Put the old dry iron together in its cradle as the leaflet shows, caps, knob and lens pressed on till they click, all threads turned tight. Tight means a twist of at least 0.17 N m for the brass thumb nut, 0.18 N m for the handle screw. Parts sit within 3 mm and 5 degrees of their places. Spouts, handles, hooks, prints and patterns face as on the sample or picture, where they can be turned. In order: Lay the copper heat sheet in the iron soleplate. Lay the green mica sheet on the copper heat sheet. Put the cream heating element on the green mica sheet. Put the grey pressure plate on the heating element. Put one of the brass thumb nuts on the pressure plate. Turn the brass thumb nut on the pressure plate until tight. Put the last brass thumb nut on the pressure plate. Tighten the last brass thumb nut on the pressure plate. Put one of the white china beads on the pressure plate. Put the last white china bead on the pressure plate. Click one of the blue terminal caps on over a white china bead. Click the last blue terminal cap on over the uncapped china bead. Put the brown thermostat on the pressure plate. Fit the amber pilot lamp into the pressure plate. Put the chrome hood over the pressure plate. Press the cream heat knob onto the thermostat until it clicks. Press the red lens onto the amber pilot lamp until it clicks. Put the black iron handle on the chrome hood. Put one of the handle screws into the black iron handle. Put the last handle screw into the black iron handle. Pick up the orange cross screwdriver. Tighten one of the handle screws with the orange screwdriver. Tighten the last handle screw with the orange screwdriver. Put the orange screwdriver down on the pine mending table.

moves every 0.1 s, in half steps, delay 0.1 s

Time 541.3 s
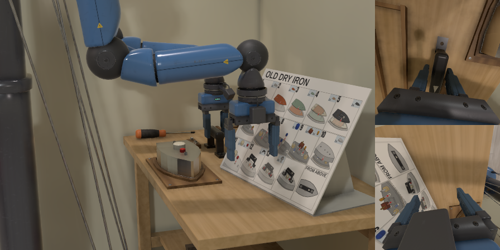C513 R536603600500600501404500473094e456542598 L518616708500600500403500474042e441540703

L500500500500500500460
L500500500500500500465
hold
hold
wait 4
L500484500
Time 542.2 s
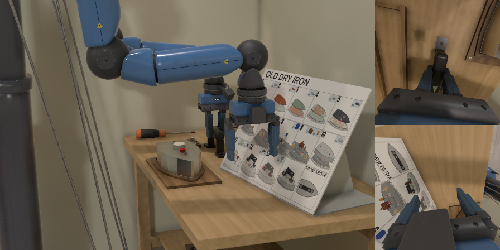C513 R536603600500600501404500473094e456542598 L518616708500600500403500474027e441540703

L498470499500504500500
L496460492500516500500
L491458486500528500500
L490464483500536500500
L490474483500538500500
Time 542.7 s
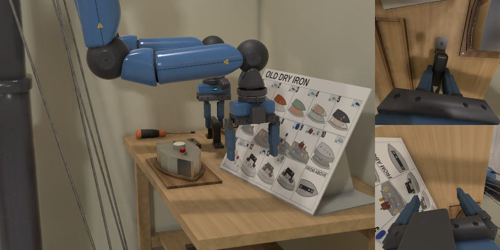C513 R536603600500600501404500473094e456542598 L517607706500600500401500489027e438541703

L490478483500538500500
L490480483500538500500
L490480483500538500500
L489480482500538500500
L487482480500538500500
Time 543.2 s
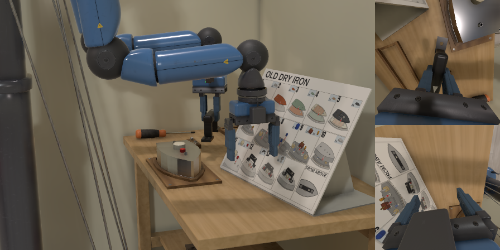C513 R536603600500600501404500473094e456542598 L514601700500600500404500529027e434541701

L489482482500538500500
L490482480500538500500
L490482480499538502500
L487482480499538502500
L487484480500538500500
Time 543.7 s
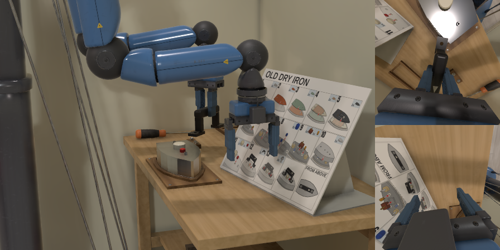C513 R536603600500600501404500473094e456542598 L511597695500600500419500559027e432542701

L488484479500538500500
L488484479500538500500
L488484479500538500500
L487484480500538500500
L488484479500538500500
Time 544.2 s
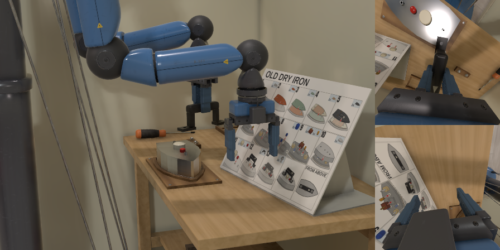C513 R536603600500600501404500473094e456542598 L508592689500600500447500584027e429542700

L488484479500538500500
L487484480500538500500
L487484480500538500500
L488484479499538502500
L488486479499538502500
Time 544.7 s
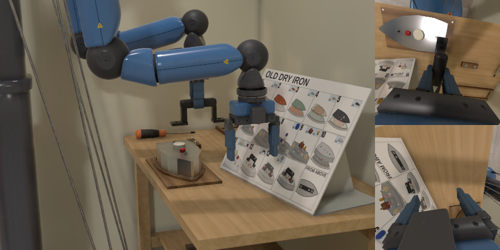C513 R536603600500600501404500473094e456542598 L504588683500600500485500599027e427542700

L490486477500538500500
L487486478500538500500
L487486478500538500500
L487488478500538500500
L487488478500538500500
